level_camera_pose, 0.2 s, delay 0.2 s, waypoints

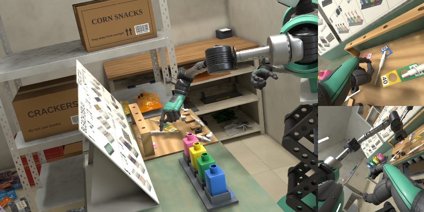R 381 524 1537, 28 1 -96, -96 1 -28, 51, tips 15 14 124, 24 80 126, 6 80 125, -10 40 66, -21 39 60. L -49 659 1535, 0 100 0, 74 0 67, 0, tips 33 -78 95, 29 -110 122, 5 -40 64, -10 -37 58, -22 -37 55. Base. Camera 707, -6 34 94, 99 17 0
R595631634528501404404501472051t500500500i500500500m500500500r500500500l500500500 L488665634500600500574500567000t500500500i500500500m500500500r500500500l500500500 B500500500

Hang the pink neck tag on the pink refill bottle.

R595631634528502404404501472051 L480666623501600499575500567000t499500500i500500499r500500501
